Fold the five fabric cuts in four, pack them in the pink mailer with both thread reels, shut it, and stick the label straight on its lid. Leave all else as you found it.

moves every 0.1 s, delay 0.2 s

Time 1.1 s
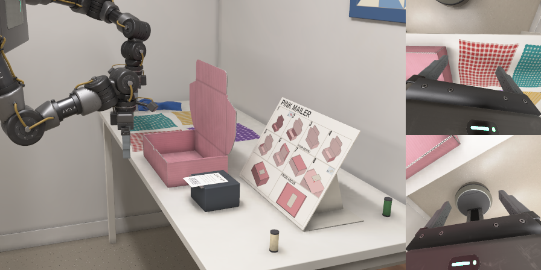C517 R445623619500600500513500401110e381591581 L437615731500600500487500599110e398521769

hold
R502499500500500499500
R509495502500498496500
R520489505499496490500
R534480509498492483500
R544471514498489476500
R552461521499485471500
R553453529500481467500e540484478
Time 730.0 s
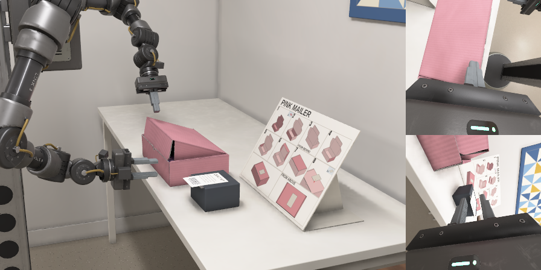C517 R470631603593509536508400503030e385589531 L464610689521583449407501463000e428520774

R514505481500502500500 L515505475508500504500
R513504483 L512505477506500503500
R512504485499501501500 L508504480504500502500
R511503486499501501500 L505504483
R509503489 L502506486501500500500
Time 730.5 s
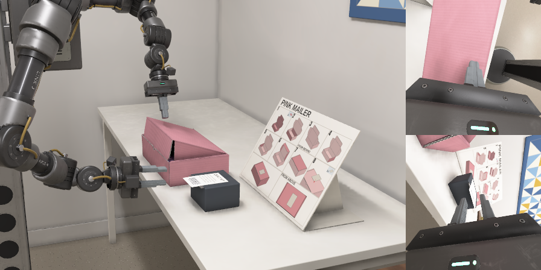C517 R477633593594510534509400503030e389587527 L471612677516590460407500463000e444517756

R508503490500501500500 L501508489
R507502492 L500509492
R505502494 L500508493
R503501496 L499506495
R502500497500501500500 L500503497
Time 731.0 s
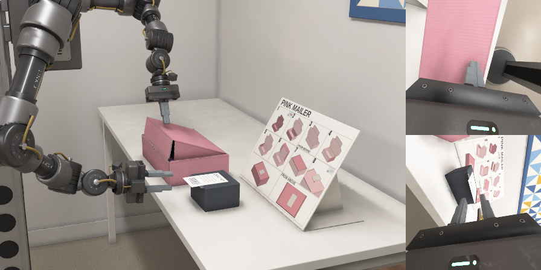C517 R481635588594510533509401504030e391587525 L472616671516591461407500463000e448520750

L500501499
R500500500
hold
hold
hold
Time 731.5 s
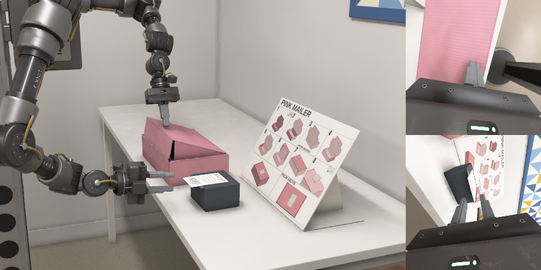C517 R482635588594510532509401503030e391587525 L472617671516591461407500463000e448521750

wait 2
L499501500
L499502500
L499503500
L499504500
L498505500
L498506500
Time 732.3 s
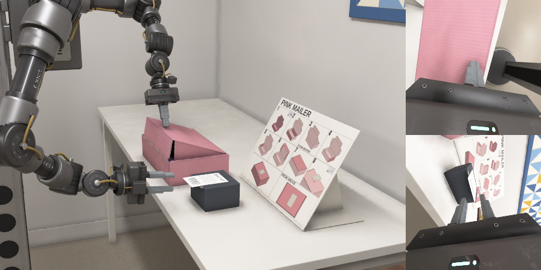C517 R482635588594510532509401503030e391587525 L471618671516591461407500463000e448522750

L498506500
L498507500
L498507500
L498506500
L498506500
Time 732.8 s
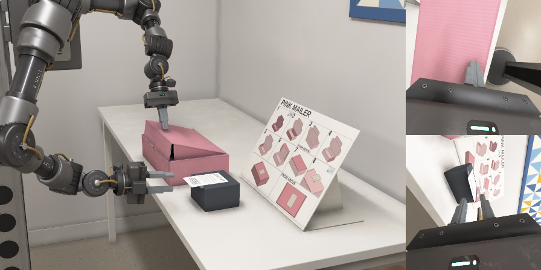C517 R482635588594510532509401503030e391587525 L470621670516591461407500463000e447525749

L498506499
L498506499
L498506499
L498507499e501503498
L498507499
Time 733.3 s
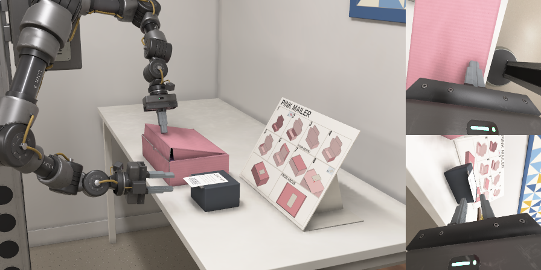C517 R482635588594510532509401503030e391587525 L470624670516591461407500463000e447527749

L499506499
L499506500
L499506500
L499506500500499500500
L499506500
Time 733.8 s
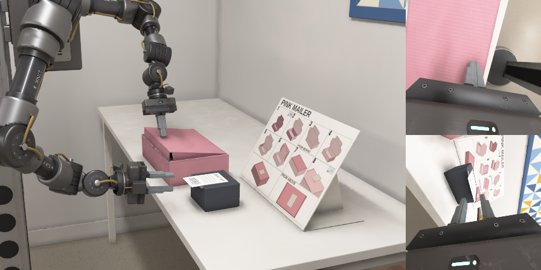C517 R482635588594510532509401503030e391587525 L469627670516591461407500463000e447529748

L499506500
L499507500
L499507500
L499506500
L499506500
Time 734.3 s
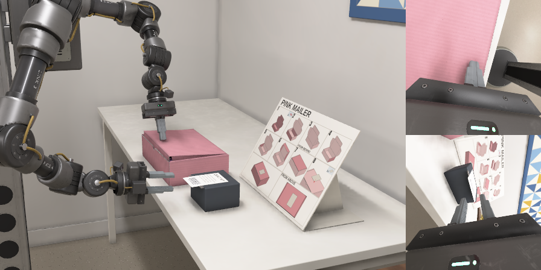C517 R482635588594510532509401503030e391587525 L469630670516591461407500462000e447532748

L499506500
L500506500
L500506500
L500505500
L500504500
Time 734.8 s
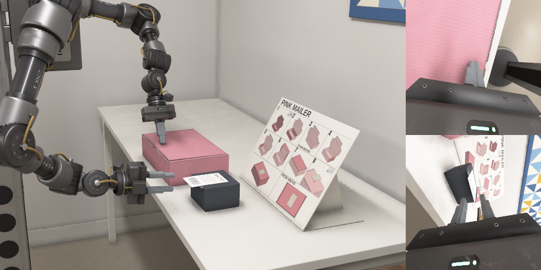C517 R482635588594510532509401503030e391587525 L468633670516591461407500462000e447534747

L500503500
hold
L500502500
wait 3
L500501500
L500499500
L501496500
L501493500
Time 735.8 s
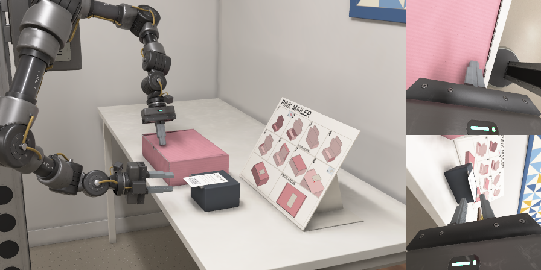C517 R482635588594510532509401503030e391587525 L468634670516591461407500462000e446535747

L501490500
L501490501
L501490501
L501491501
L501490500
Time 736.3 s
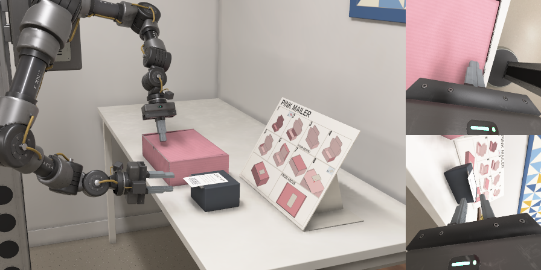C517 R482635588594510532509401503030e391587525 L469629670516591461407500462000e447532748

L501491500
L500493500
L500496500
hold
hold
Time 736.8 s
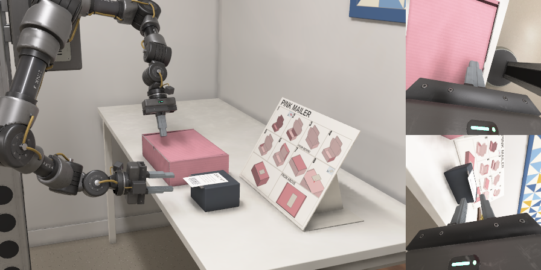C517 R482635588594510532509401503030e391587525 L469626670516591461407500462000e447529749

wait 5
R501500500500500500490 L501499501
R502501501 L503499502
R503501501501499498500 L506497503501500500500
R504502502501499497500 L508496504
R506503502501499497500 L511495506502500501500
